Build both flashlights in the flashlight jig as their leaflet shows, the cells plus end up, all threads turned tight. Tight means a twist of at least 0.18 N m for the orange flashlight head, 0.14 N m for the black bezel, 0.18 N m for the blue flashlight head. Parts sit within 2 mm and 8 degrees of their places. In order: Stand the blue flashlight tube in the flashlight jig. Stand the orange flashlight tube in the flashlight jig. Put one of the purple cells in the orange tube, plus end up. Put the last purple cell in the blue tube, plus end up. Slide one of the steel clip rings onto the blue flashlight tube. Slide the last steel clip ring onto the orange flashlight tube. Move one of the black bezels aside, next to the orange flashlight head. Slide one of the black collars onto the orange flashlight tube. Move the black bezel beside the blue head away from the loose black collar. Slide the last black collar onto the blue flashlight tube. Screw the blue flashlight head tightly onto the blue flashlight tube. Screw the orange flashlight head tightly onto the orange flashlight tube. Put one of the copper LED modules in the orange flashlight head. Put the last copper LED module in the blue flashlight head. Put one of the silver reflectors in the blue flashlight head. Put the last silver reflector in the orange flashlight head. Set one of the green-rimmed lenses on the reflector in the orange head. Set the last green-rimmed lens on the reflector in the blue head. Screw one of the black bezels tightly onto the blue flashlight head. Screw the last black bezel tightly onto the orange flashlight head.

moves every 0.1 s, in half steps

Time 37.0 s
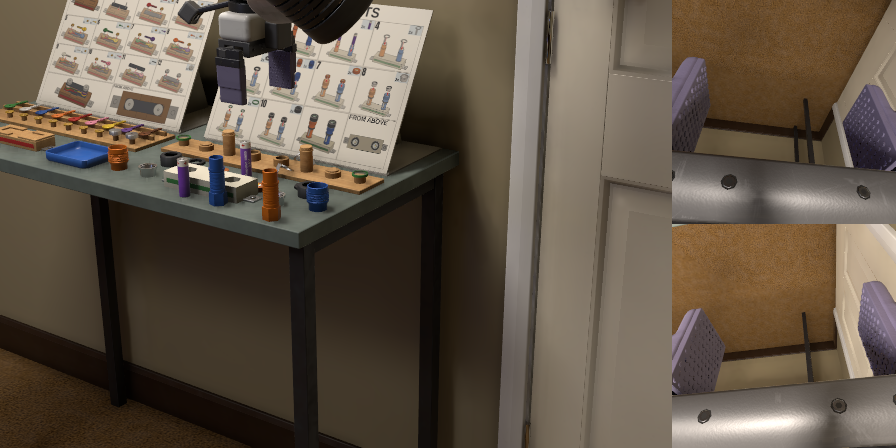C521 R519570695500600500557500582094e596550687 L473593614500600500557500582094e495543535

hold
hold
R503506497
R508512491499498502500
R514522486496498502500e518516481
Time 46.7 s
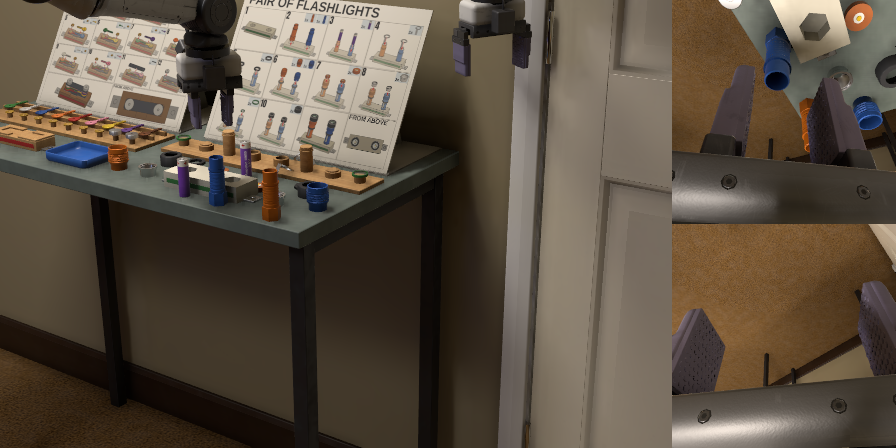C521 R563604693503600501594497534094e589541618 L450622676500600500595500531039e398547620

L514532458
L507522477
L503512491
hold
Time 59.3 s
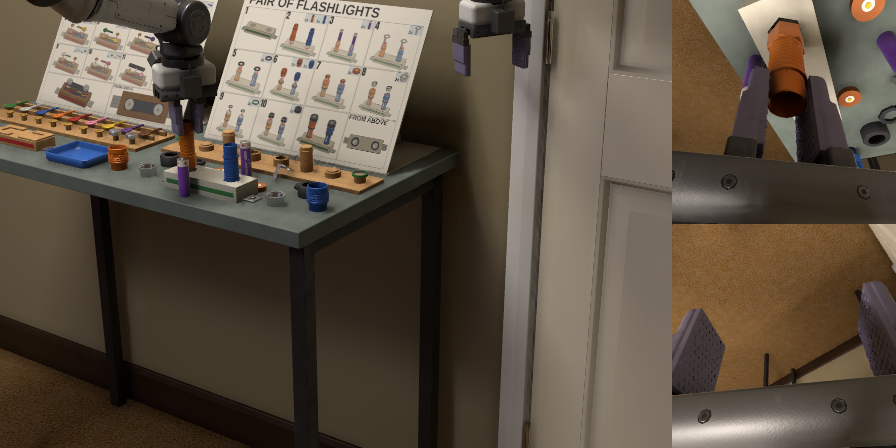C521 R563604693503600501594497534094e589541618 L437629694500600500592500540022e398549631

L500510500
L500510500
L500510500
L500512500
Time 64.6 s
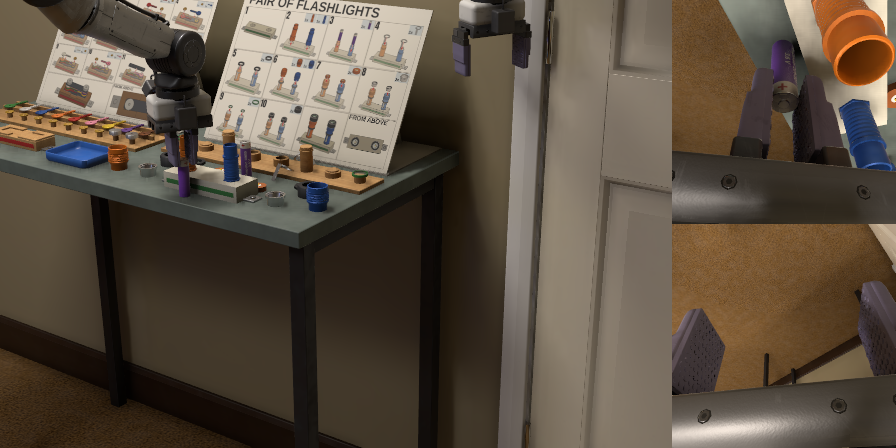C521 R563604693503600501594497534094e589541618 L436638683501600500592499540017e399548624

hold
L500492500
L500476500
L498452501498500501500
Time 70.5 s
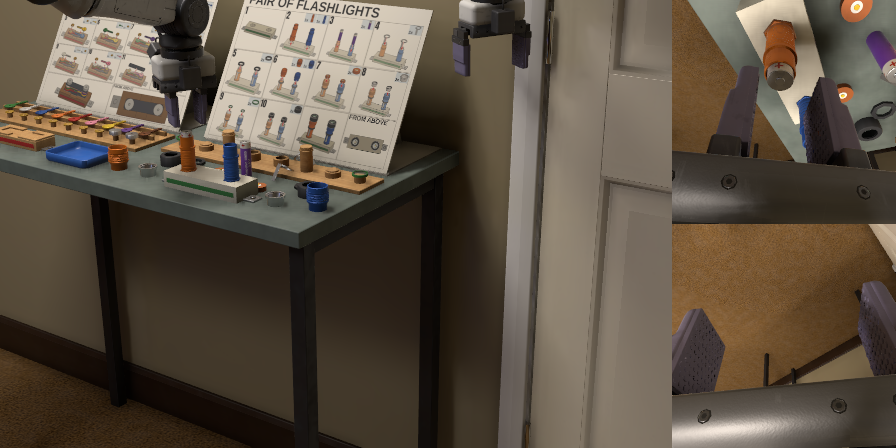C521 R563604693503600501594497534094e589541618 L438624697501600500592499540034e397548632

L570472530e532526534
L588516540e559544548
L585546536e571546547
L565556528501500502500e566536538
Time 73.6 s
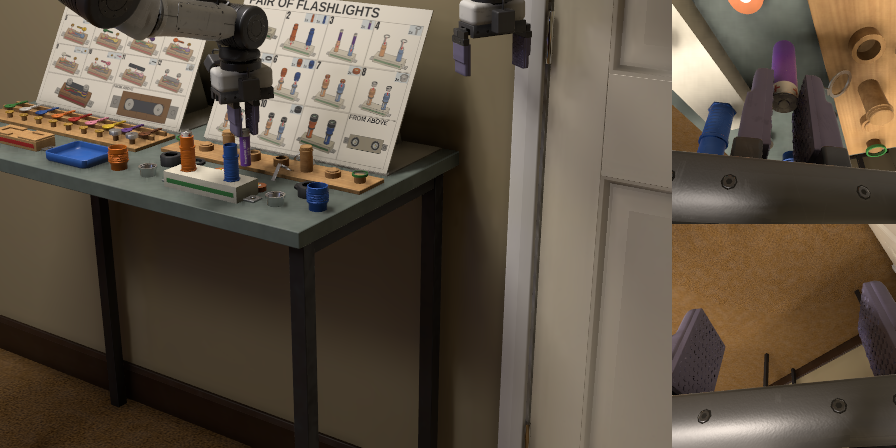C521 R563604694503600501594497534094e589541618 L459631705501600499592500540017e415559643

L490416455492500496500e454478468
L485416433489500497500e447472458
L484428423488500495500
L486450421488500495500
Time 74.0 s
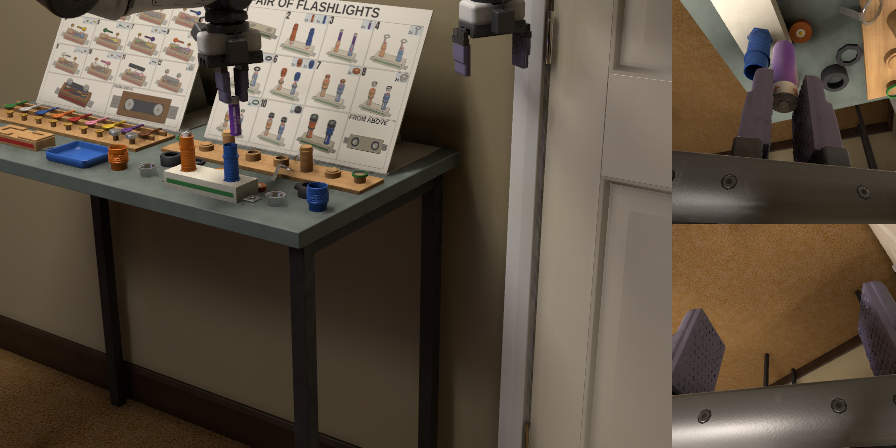C521 R563604693503600501594497534094e589541618 L456614691504600492592500540017e405554634

L487476437489500497500
L492500463492500496500
L497510482495500497500
hold
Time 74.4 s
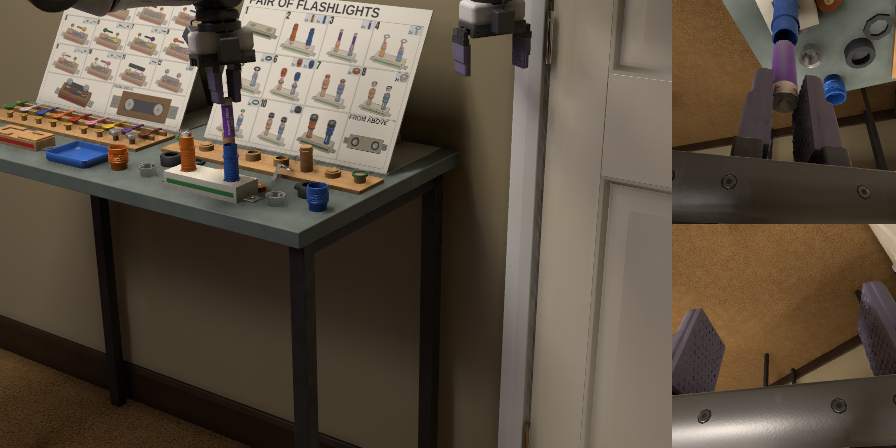C521 R563604693503600501594497534094e589541618 L455613684505599487592500540017e401551628

hold
hold
L500504500
L500508500
L502510499
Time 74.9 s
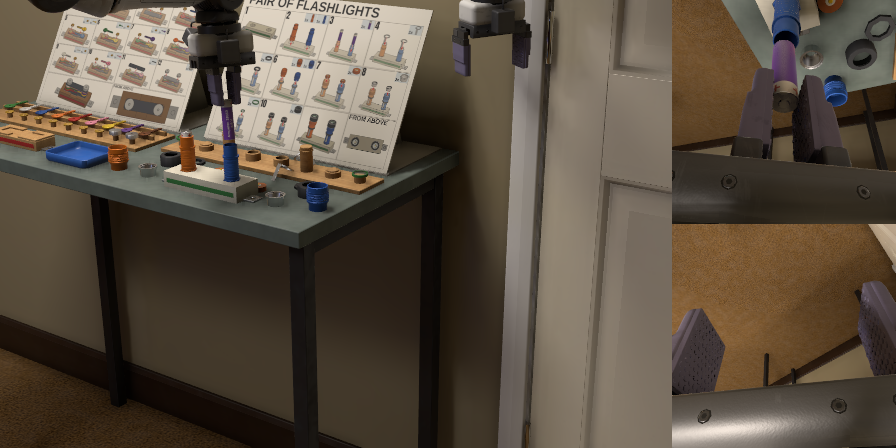C521 R563604693503600501594497534094e589541618 L455614684505599487592500540017e401551628

L503510501
L500508500
L499506503
L497504503
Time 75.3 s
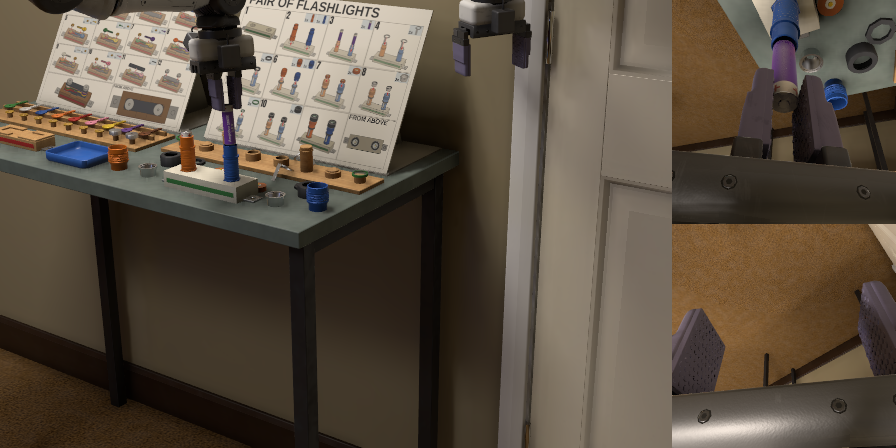C521 R563604693503600501594497534094e589541618 L455616684505599487592500540017e402551628

L499502503503500501500
L501502497509500503500
L504502492513500507500
L504502492513500507500
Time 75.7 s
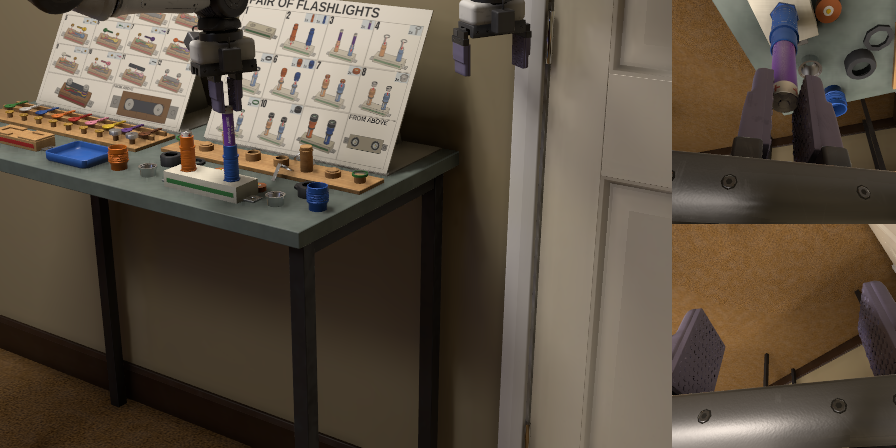C521 R563604693503600501594497534094e589541618 L455617683503600493592500540017e402551626

L503502495514500506500
L503502495512500505500
L503504495
L500504500
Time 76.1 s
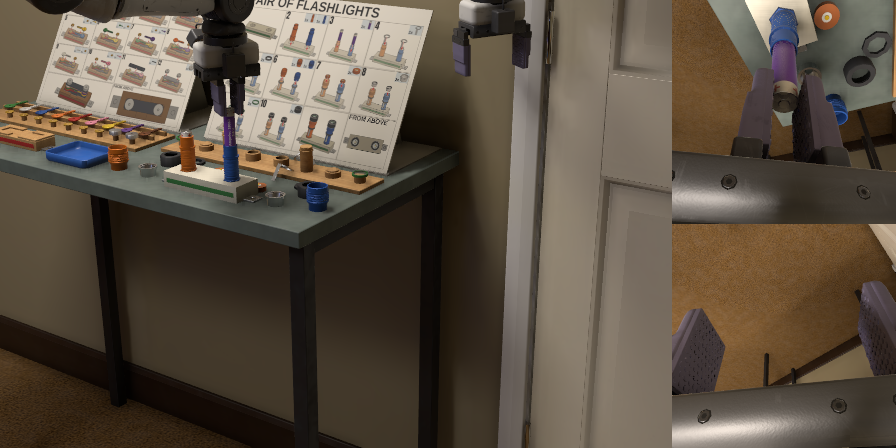C521 R563604693503600501594497534094e589541618 L456617682500600500592500540017e403551624

hold
hold
L500500500
hold
L500506500
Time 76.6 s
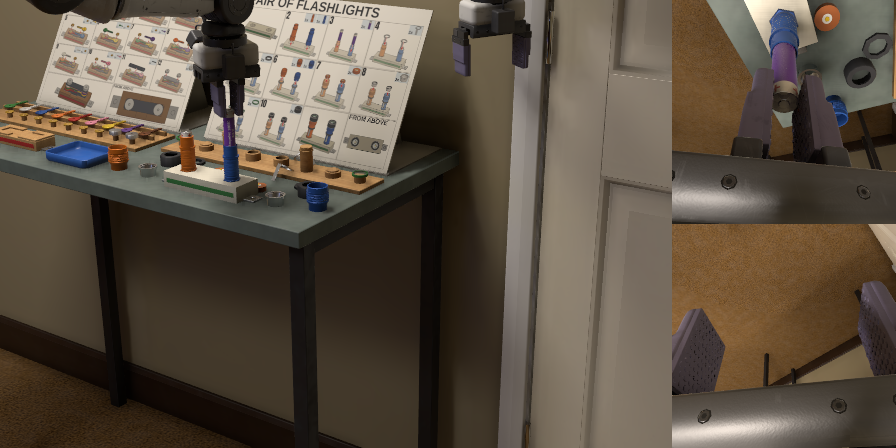C521 R563604693503600501594497534094e589541618 L455618682500600500592500540017e403551624

L500516500
L500526500
L500532500
L500534500
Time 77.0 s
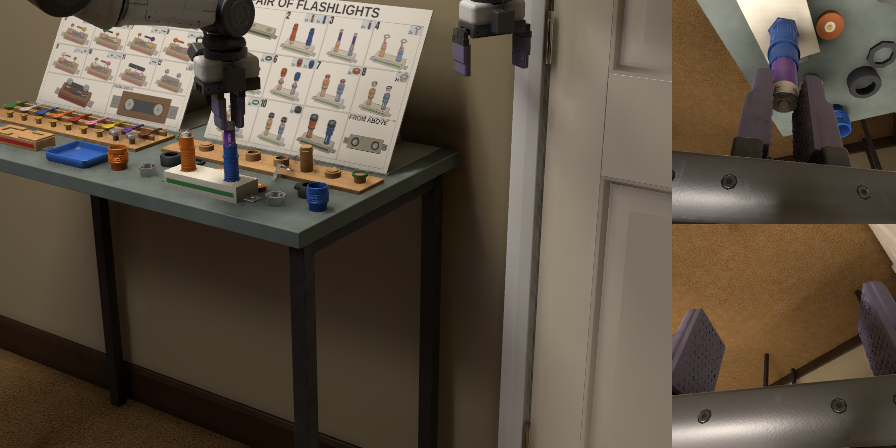C521 R563604693503600501594497534094e589541618 L456624682500600500592500540017e404552624

L500534500
L500530500
L500524500
L499514498
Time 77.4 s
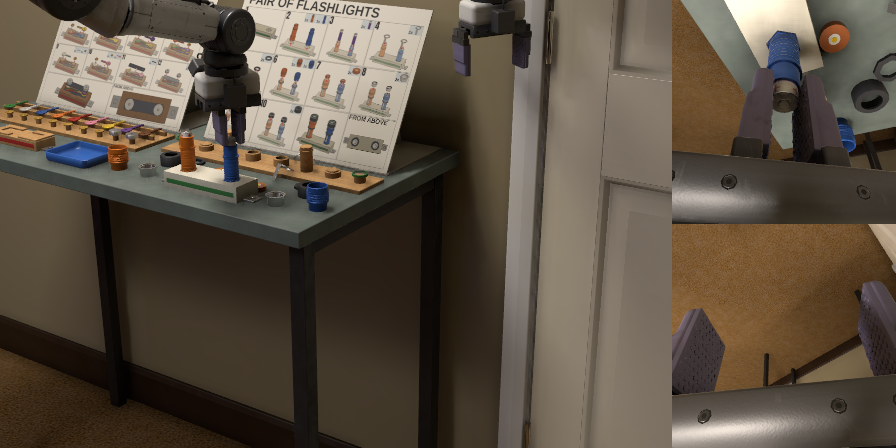C521 R563604693503600501594497534094e589541618 L456630682500600500592500540017e407553624

L500506500
hold
hold
hold
L500500500500500500530
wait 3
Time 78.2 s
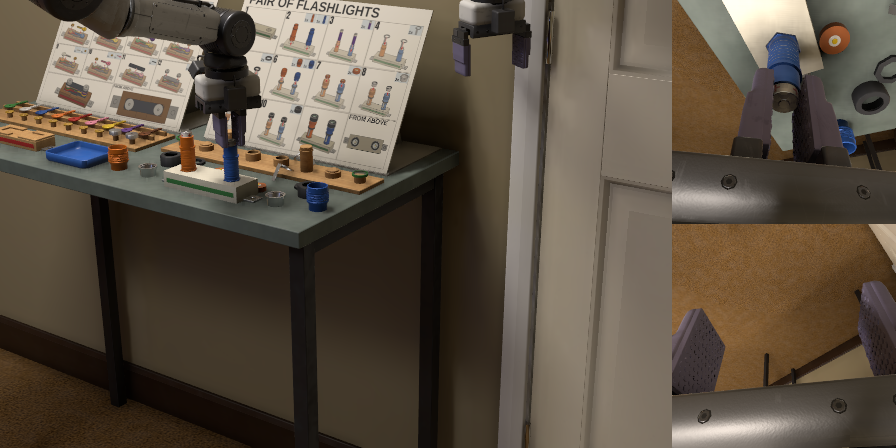C521 R563604693503600501594497534094e589541618 L456631682500600500592500540017e407553624

hold
hold
hold
hold
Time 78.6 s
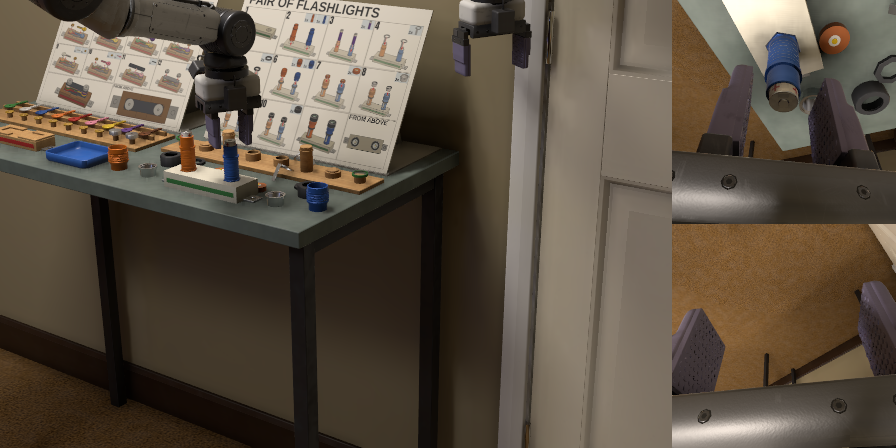C521 R563604693503600501594497534094e589541618 L456630682500600500592500540046e407553624

hold
hold
L500492500
L500478500500502500500e489492504
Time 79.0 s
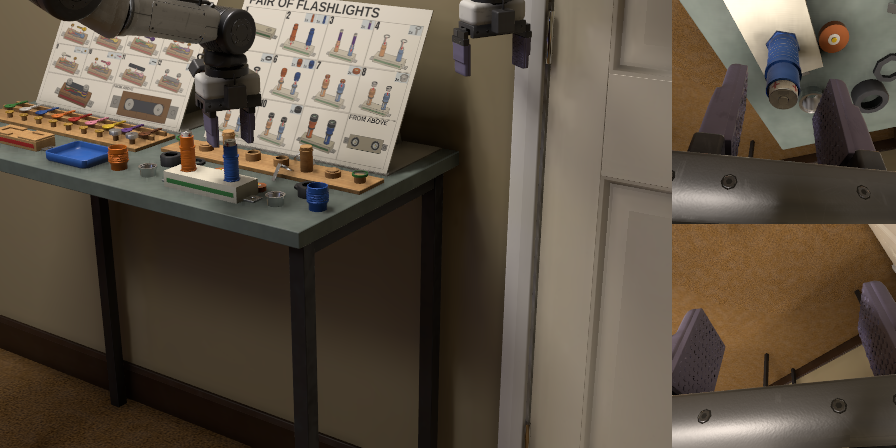C521 R563604693503600501594497534094e589541618 L456629682500600500592500540047e407553624

L509468510498512501500e488496516
L525462528495530504500
L546474546491550505500
L558500564488568508500
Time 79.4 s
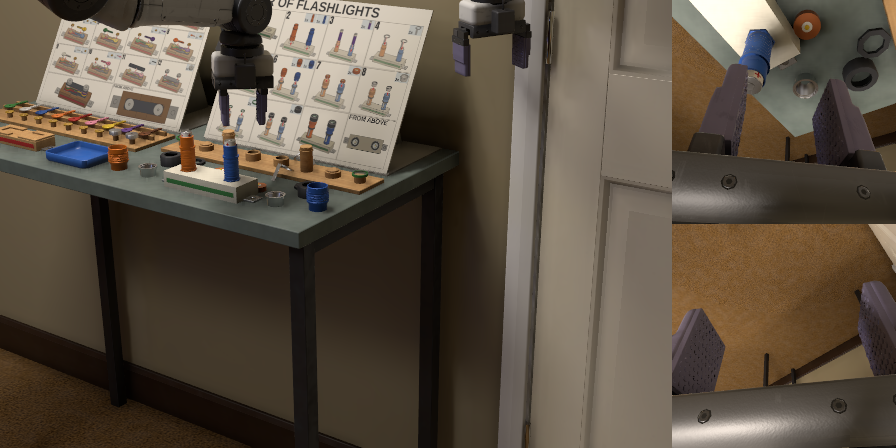C521 R563604693503600501594497534094e589541618 L462623689496600496599504512047e407555633

L561530569485578507500
L558550564483582505500
L547560548480582504500
L532560534479578500500
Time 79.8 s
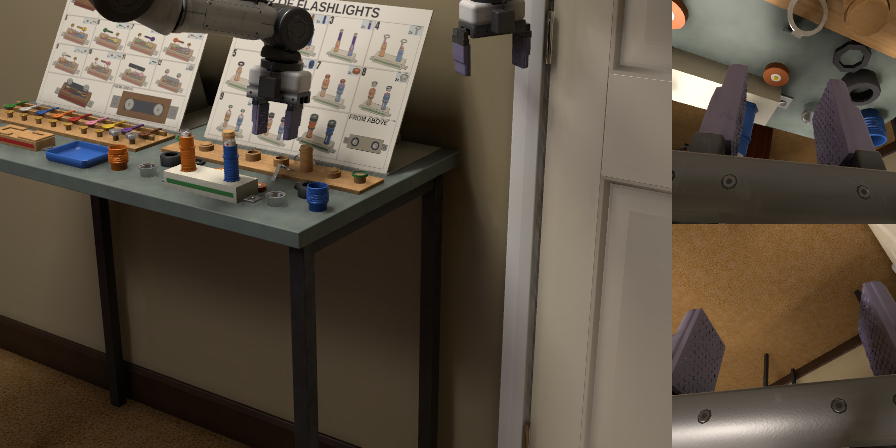C521 R563604694503600501594496534094e589541618 L474634702487598488588506452047e419559657

L517552520481566500500
L504538507487548500500
L500522500493528498500
hold
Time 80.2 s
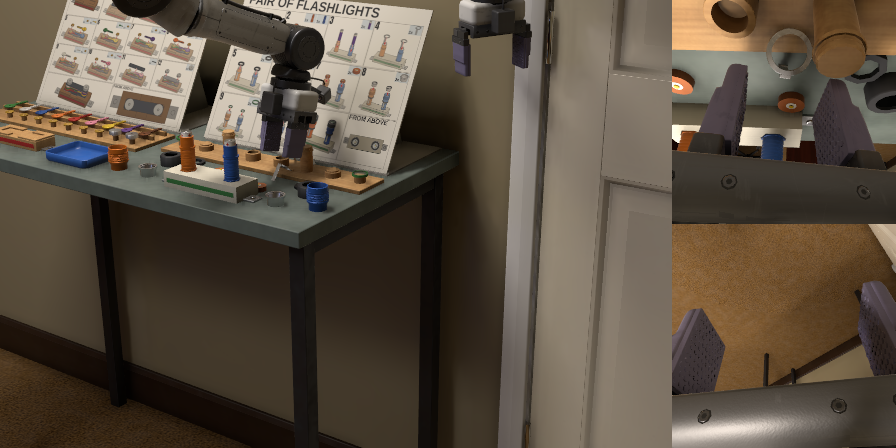C521 R563604693503600501594497534094e589541618 L475642703483597484569500427047e425559666

hold
L500500500500500500500
hold
hold
L499508498
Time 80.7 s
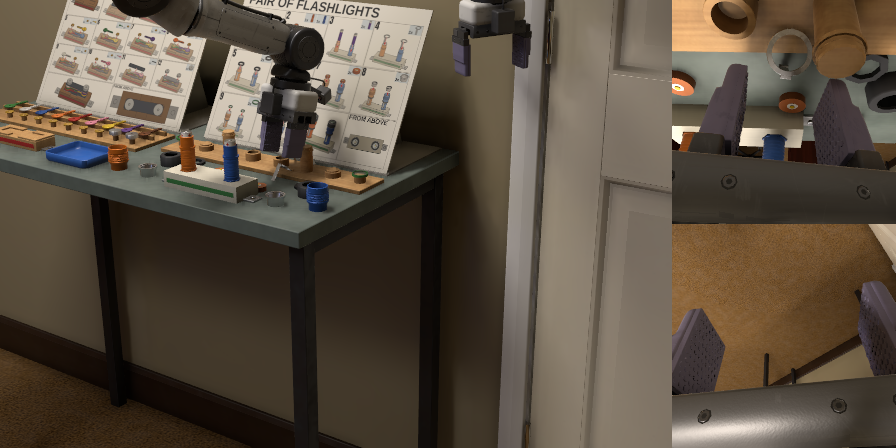C521 R563604693503600501594497534094e589541618 L475642703483597484569500427047e425559666

L499518496
L498522494
L497522497e506500505
L497518497
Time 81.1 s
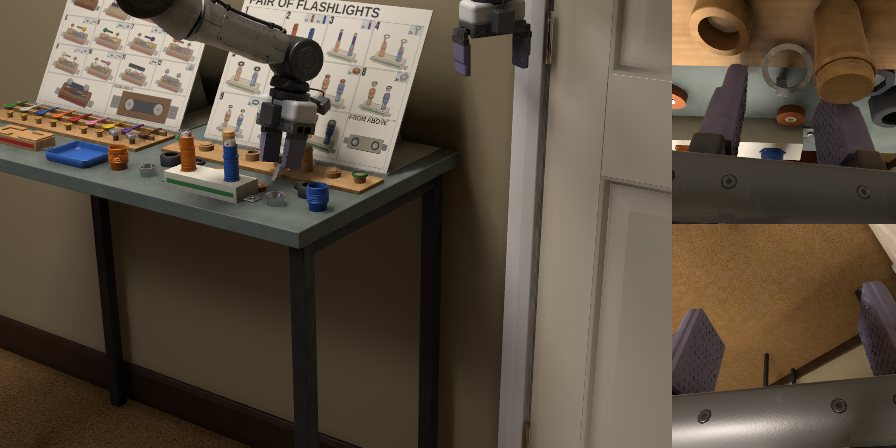C521 R563604693503600501594497534094e589541618 L474647702483597484569500427047e427560666

L497514499
L499508498
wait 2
L500500500500500500460
L500500500500500500460
L500500500500500500460
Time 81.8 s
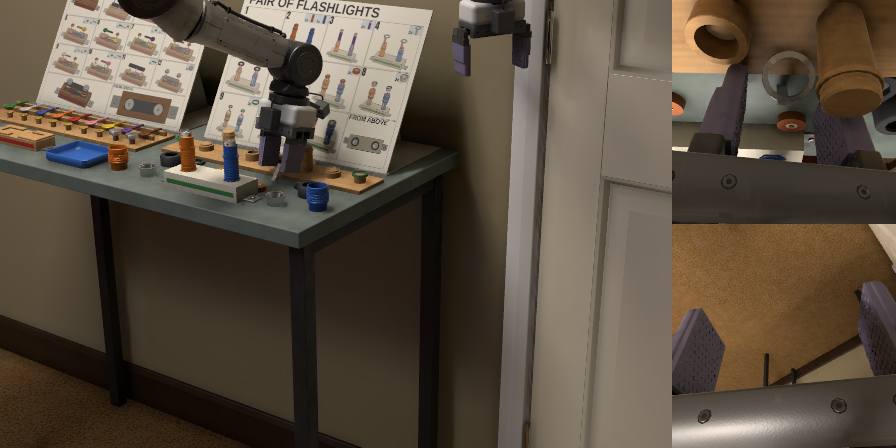C521 R563604693503600501594497534094e589541618 L474648702483597484569500427047e427560667

hold
hold
L500500500500500500462
hold
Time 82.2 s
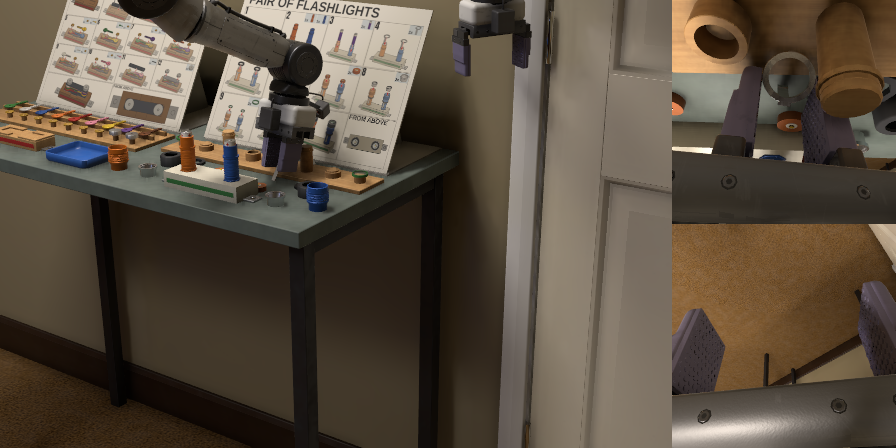C521 R563604693503600501594497534094e589541618 L474648702483597484569500427030e427560667

hold
L500498500
L497484499
L494466495500498500500
L485444486503496497500
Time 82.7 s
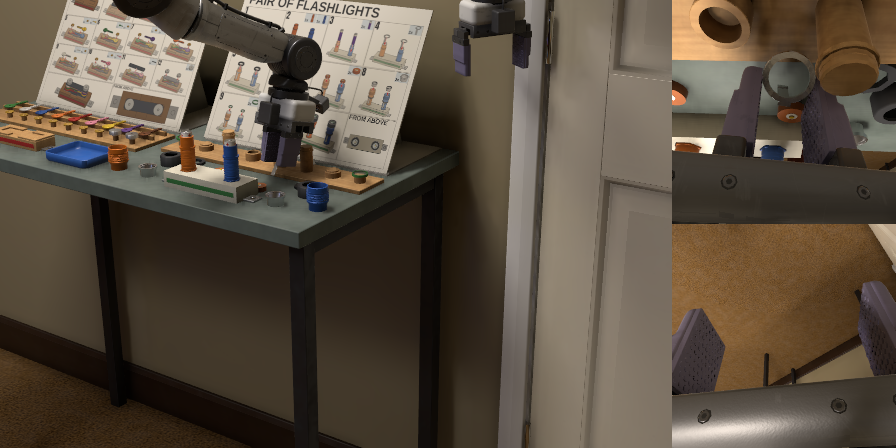C521 R563604693503600501594497534094e589541618 L474644702483597484569500428030e425559666

L475426472507496496500
L464416459510492493500
L458414452515490489500
L452418446517488486500
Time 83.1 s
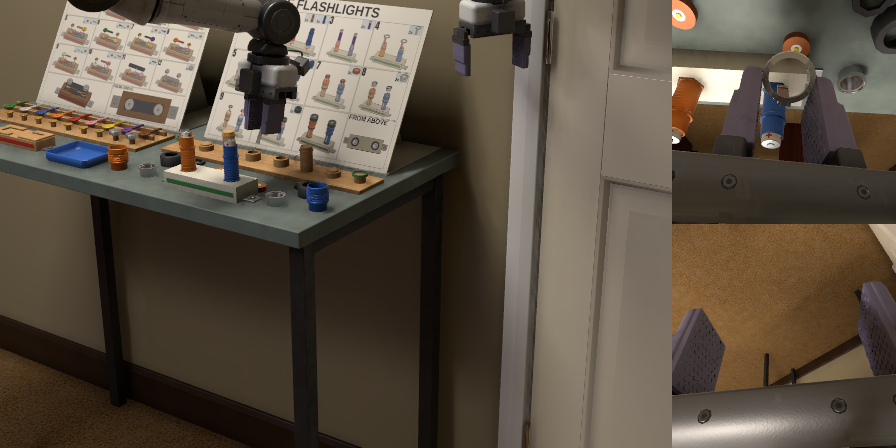C521 R563604694503600501594497534094e589541618 L467627694490599491573502432030e408554655

L448430441517486486500e410450426
L450456442517486486500
L454486445517488486500
L467526460516488484500
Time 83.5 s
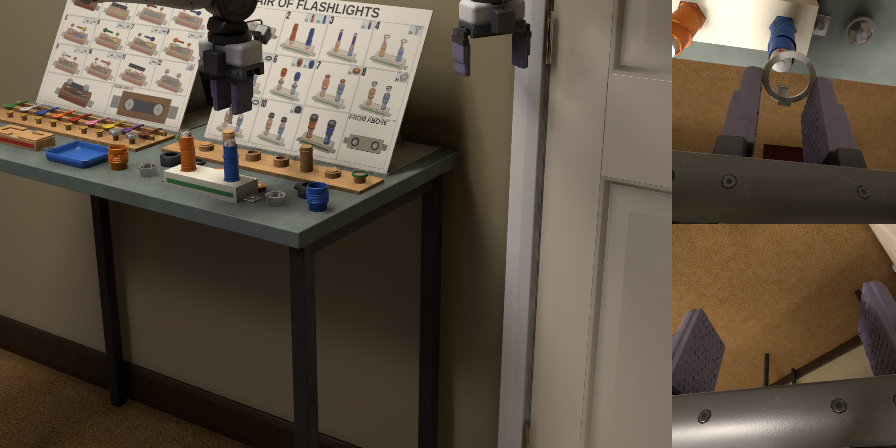C521 R563604693503600501594497534094e589541618 L456617682500600503579502439030e391544639

L481552479513490488500
L493550492510494491500
L499532498506496494500
L497516499
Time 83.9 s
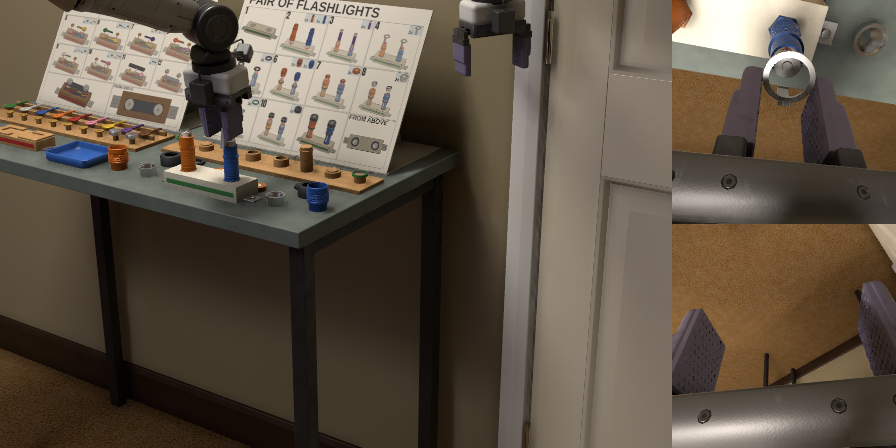C521 R563604693503600501594497534094e589541618 L454626679507599511583500444030e390543633

hold
L500500500
hold
hold
L500504500
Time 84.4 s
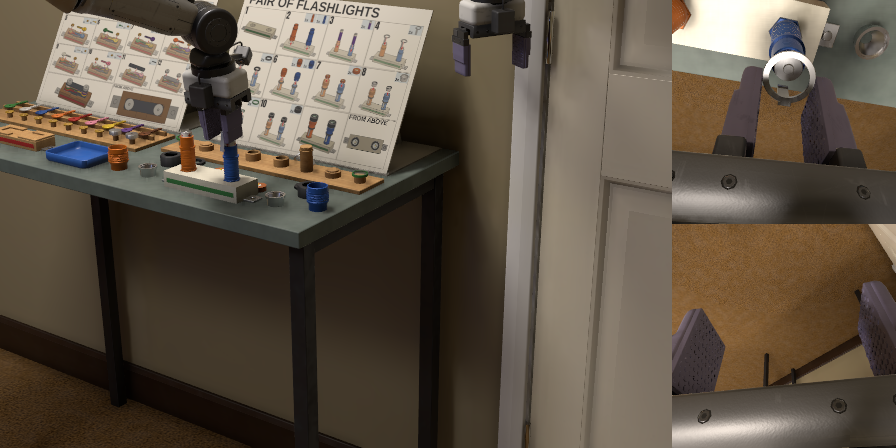C521 R563604693503600501594497534094e589541618 L453627679508599511583500444030e391543632

L500510500503498501500
L502512499
L502512499
L500510500501500502500
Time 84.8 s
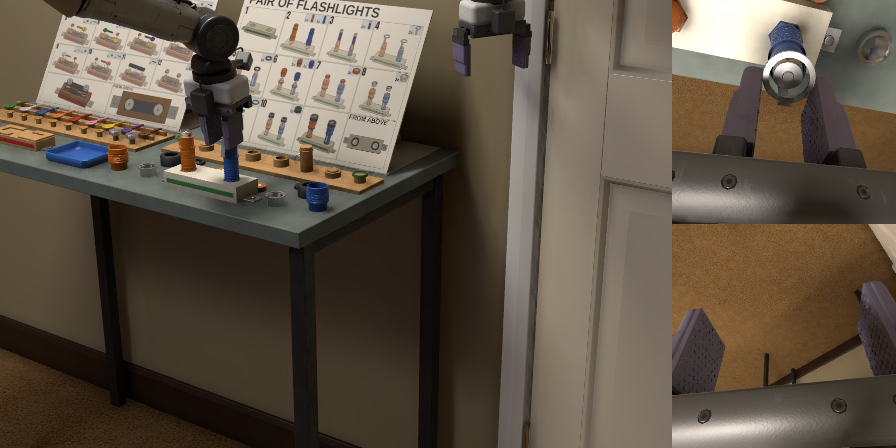C521 R563604694503600501594497534094e589541618 L454629679507599513583501445030e392544632

L500510500
L500510500501498502500
L500508500
L497506497500500500500
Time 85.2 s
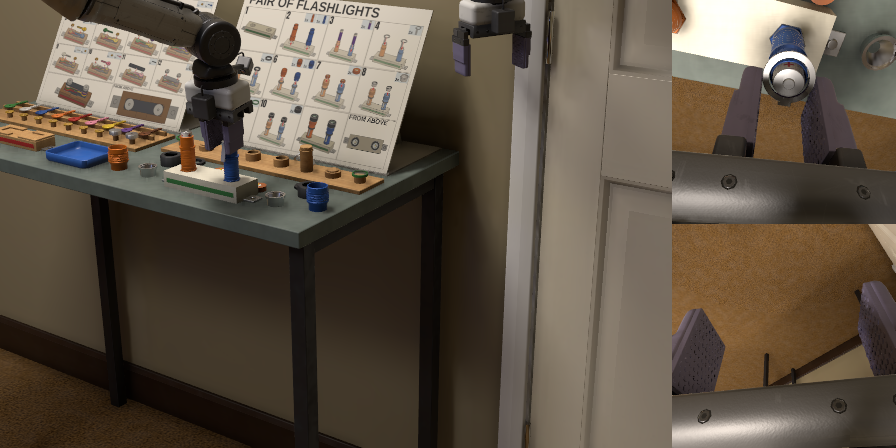C521 R563604693503600501594497534094e589541618 L454631679505599513584503446030e393545632

hold
L499504496509500495500
L499506498515500489500
L500510500519500488500
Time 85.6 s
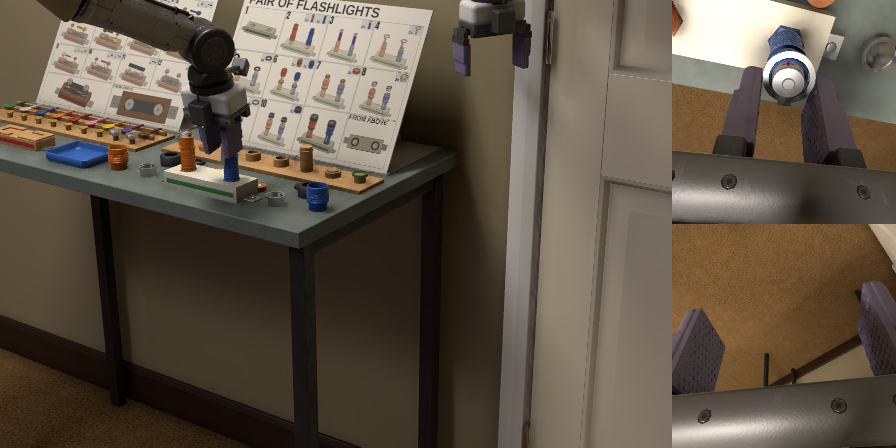C521 R563604693503600501594497534094e589541618 L453633679511597520584502446030e392544630

L502510506521500487500
L503510503517500488500
L500508500
L500508500
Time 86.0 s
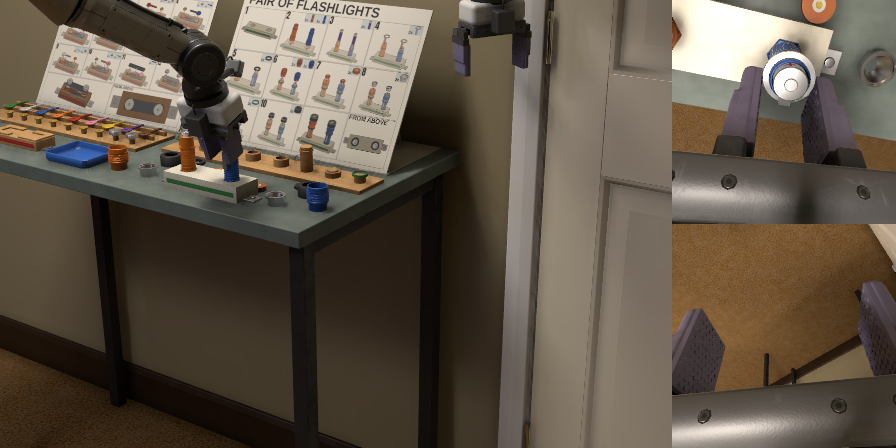C521 R563604693503600501594497534094e589541618 L454635679517594530584502446030e393544626

L500510500502500499500
L500510500
L500508500500500500500
L500506500
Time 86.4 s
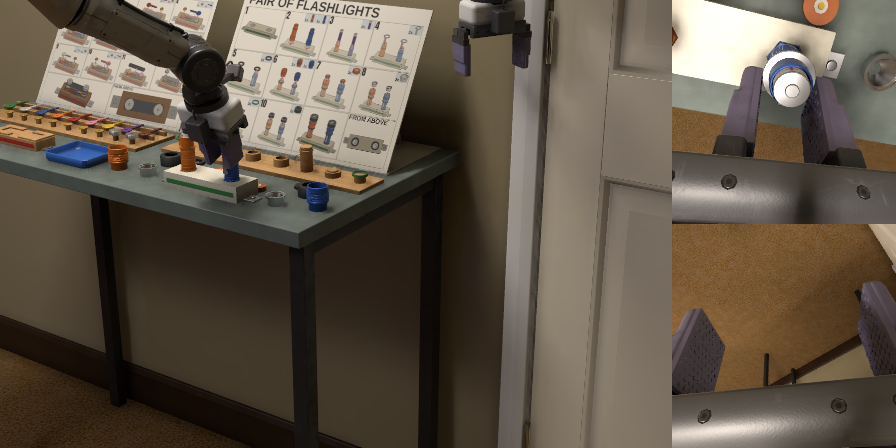C521 R563604694503600501594497534094e589541618 L454637679517594530584502446030e393544626

L500504500
hold
hold
hold
L500500500500500500510
L500500500500500500508
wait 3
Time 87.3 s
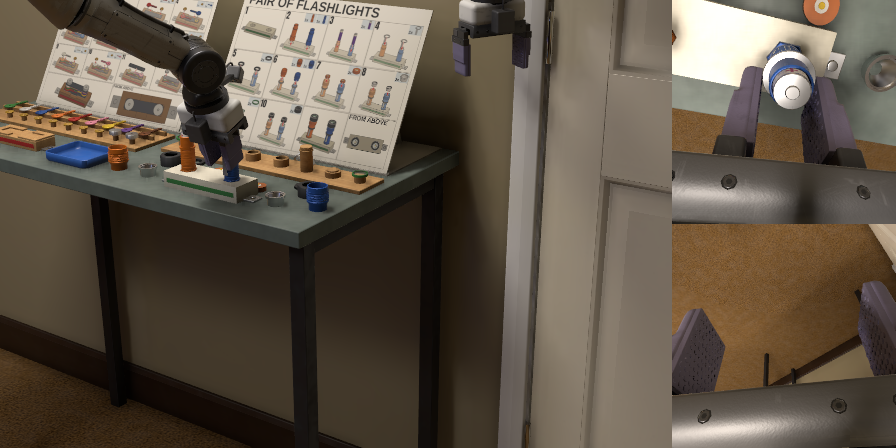C521 R563604693503600501594497534094e589541618 L454637679517594530584502446030e394545626

hold
hold
hold
L500492500
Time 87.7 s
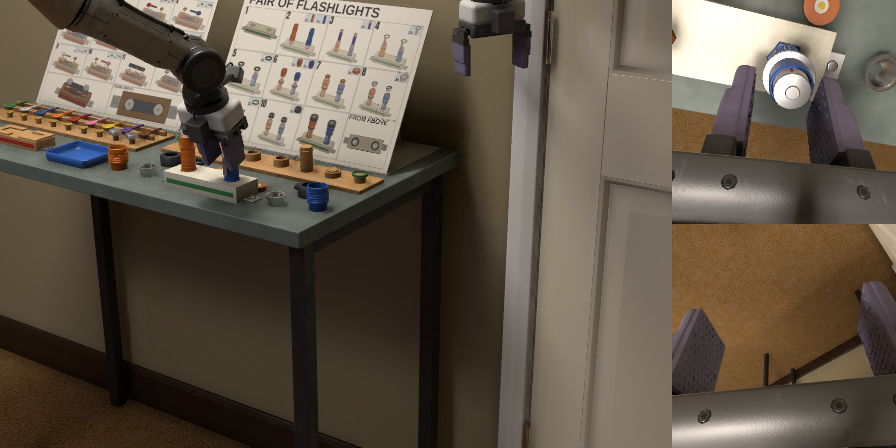C521 R563604693503600501594497534094e589541618 L454637679517594530584502446038e394545626

L500478500500498500500
L504460505494490495500
L512438517484476490500e481486514
L525434538474458485500e493500530
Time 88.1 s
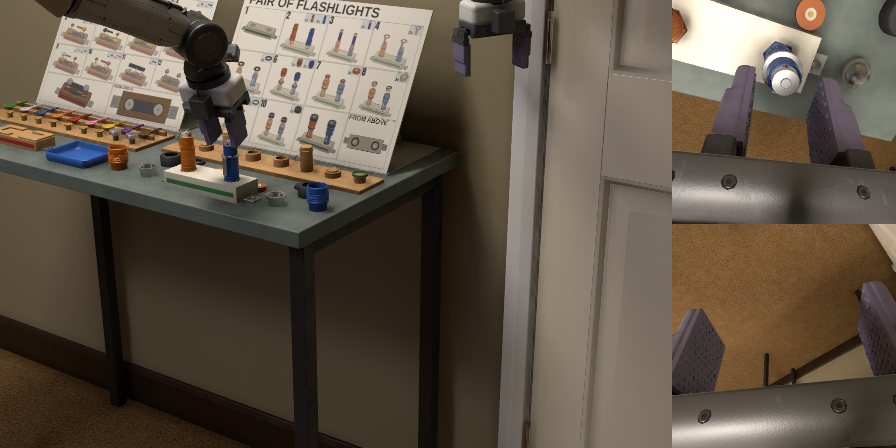C521 R563604693503600501594497534094e589541618 L455626682518595525590494457038e391542626

L540452561465442482500
L556478577459432482500
L560502586455428483500
L558522585454428487500
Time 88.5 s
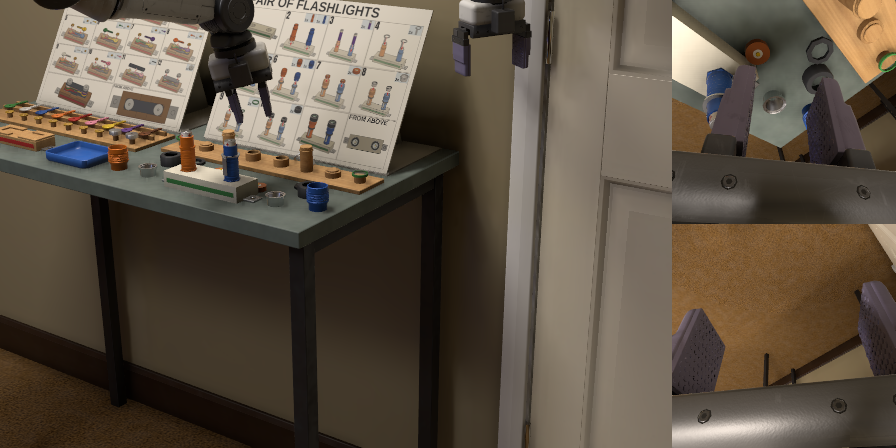C521 R563604693503600501594497534094e589541618 L467623698523597505597477512038e400551638

L557534583453428492500
L556542577455428497500
L553550576454428502500
L548552567453432504500e603520587
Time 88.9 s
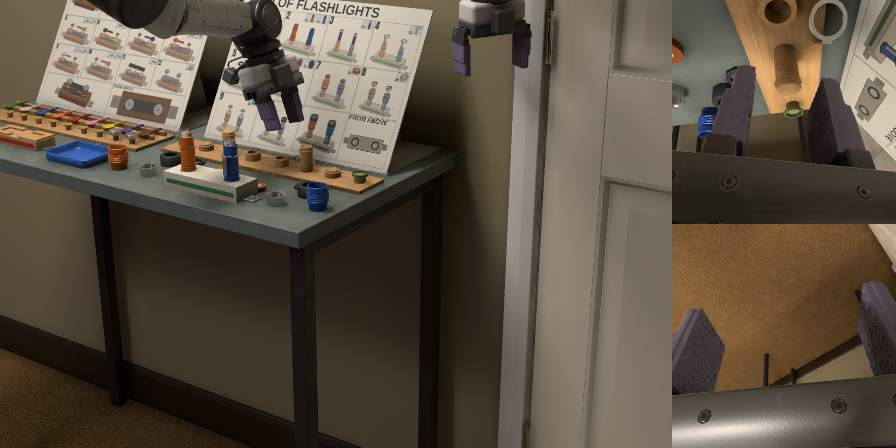C521 R563604693503600501594496534094e589541618 L479633715528595484574490566038e423561654

L540548553454436506500
L528542535459444509500
L517532515471462509500
L508520506483478507500
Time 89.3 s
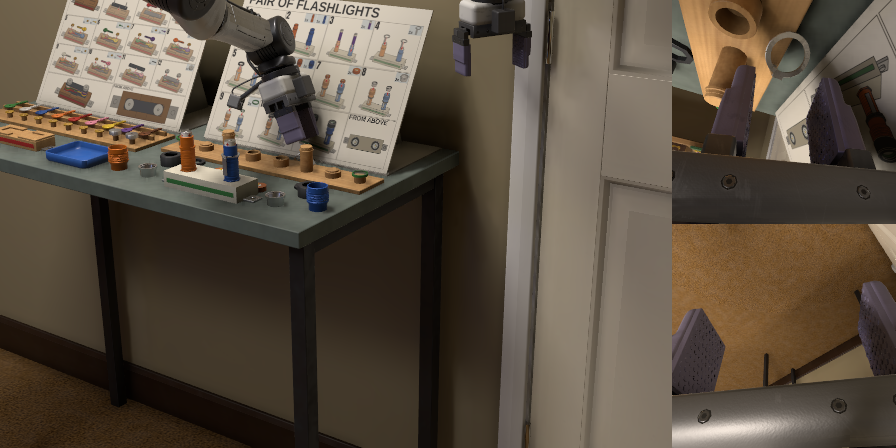C521 R563604694503600501594496534094e589541618 L484641722531590469546514588038e440562669

hold
L500502500
hold
L500500500500500500500
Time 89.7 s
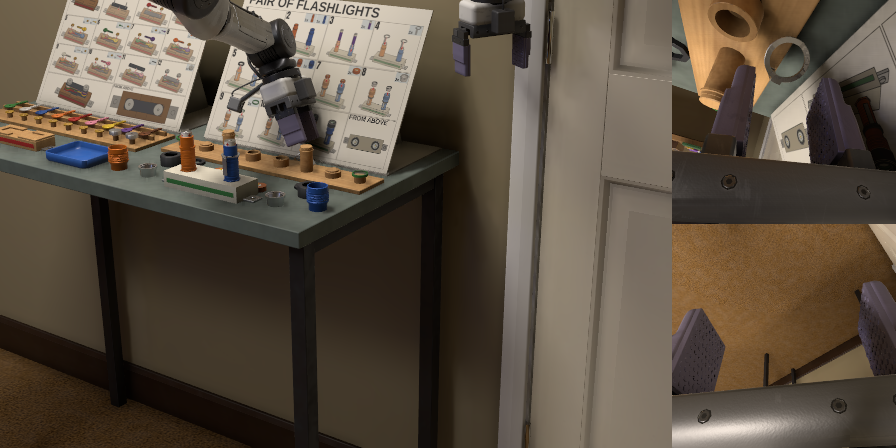C521 R563604693503600501594497534094e589541618 L485642722531590469544516588038e442562670

L499504498500500500503
L503510495503502501500
L506516492
L508520493
